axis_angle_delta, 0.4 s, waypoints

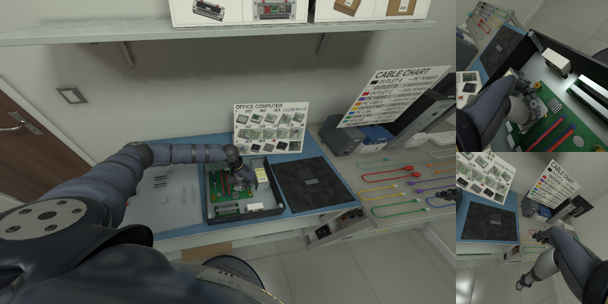R 410 -410 374, 0 0 -100, 100 0 0, 96, tips 15 -12 123, 21 106 124, 4 106 125, -13 107 122, -28 104 102. L 477 100 66, -7 21 -97, -28 93 22, 24, tips 15 -27 125, 24 -66 126, 6 -66 125, -10 -40 66, -22 -39 59. Base. Camera 122 28 728, 60 24 -76, 37 -93 0

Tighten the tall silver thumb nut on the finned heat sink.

right position: 0.0 0.0 0.0
left position: 0.0 0.0 0.0; rotation: 0.06 0.03 -1.00 6.1; gripper: 0.0; thumb: 0.1 -1.7 -0.4; index: -0.1 1.1 -0.2; middle: -0.1 0.8 -0.2; ring: 0.0 0.0 -0.1; little: 0.1 0.0 -0.1
base: 0.0 0.0 0.0
